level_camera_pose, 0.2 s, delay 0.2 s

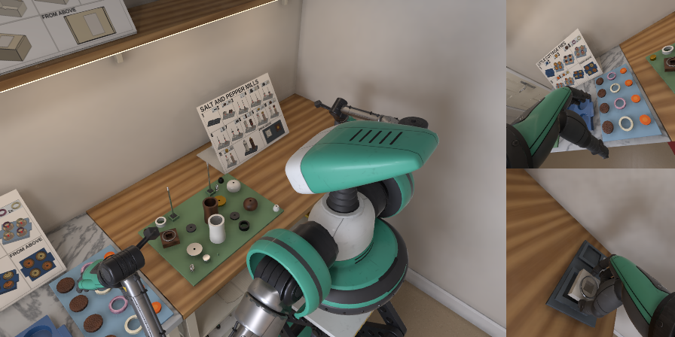R 395 979 1373, 1 100 -1, 60 0 80, 34, tips 16 14 124, 14 81 125, 6 45 63, -10 43 56, -22 42 51. L -334 798 481, 0 100 0, 88 0 -47, 96, tips 15 12 123, 21 -106 124, 4 -106 125, -13 -107 122, -28 -104 102. Base. Camera 1037, 0 65 76, 100 0 0
R599745593501600499560500580034t500500500i500500500m500500500r500500500l500500500 L417700370500600500588500453096t500500500i500500500m500500500r500500500l500500500 B500500500

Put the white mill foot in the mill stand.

R598745593508600500559495581019t499523496i503477496
